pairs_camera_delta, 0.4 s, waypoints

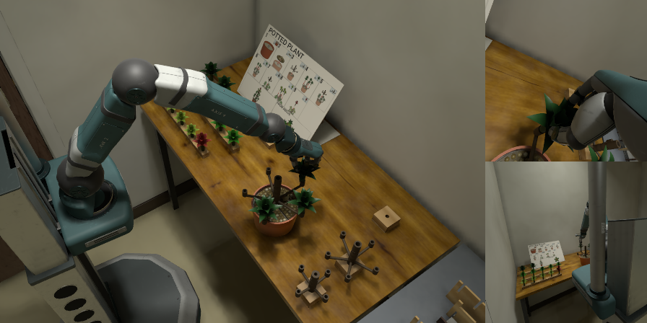R 185 17 1295, 2 61 79, 99 -11 7, 16, tips 16 24 123, 16 65 125, 7 46 62. Base. Camera 1976, 0 -64 -77

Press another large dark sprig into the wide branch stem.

position x=+0 y=+12 z=+14 rotation rx=-0.1 ry=-0.8 rz=+0.5 grip=-15 thumb thumb_x=+4 thumb_y=+39 thumb_z=-16 index index_x=+7 index_y=-37 index_z=-19 middle middle_x=+0 middle_y=+0 middle_z=+1 | base forward=+0 left=+0 turn_left=+0.0
